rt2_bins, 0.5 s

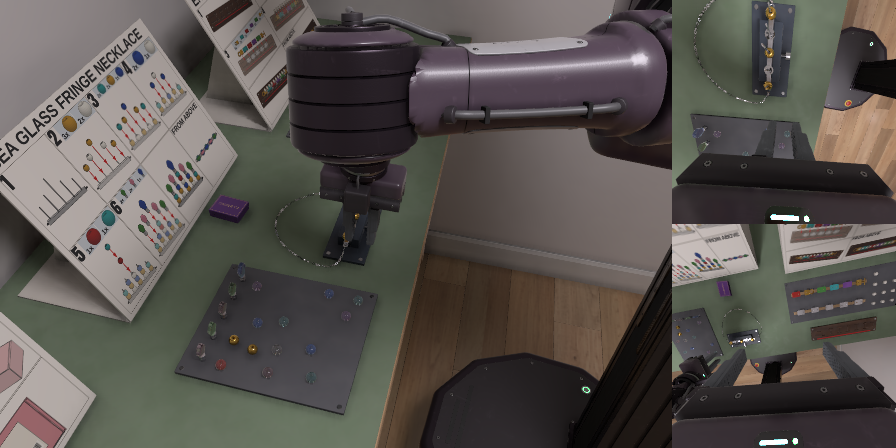R 539 -166 361, 0 0 -100, 0 -100 0, 110. L 396 131 93, 0 0 -100, -100 -9 0, 21. Camera 206 757 724, 25 -68 -68, -94 -35 1

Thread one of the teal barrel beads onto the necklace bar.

0 128 129 128 128 128 128 0 116 168 89 128 128 128 206
